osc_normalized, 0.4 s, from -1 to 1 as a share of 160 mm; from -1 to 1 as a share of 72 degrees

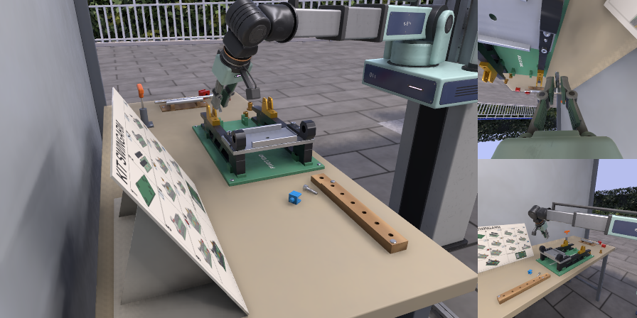R 782 155 993, 14 -54 -83, 96 29 -3, 11. Base. Camera 1010 989 1237, -28 -86 -43, -95 32 -3

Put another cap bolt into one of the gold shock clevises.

[-0.087, -0.462, 0.080, -0.209, -0.076, -0.012, 1.00, 0.000, 0.000, 0.000]
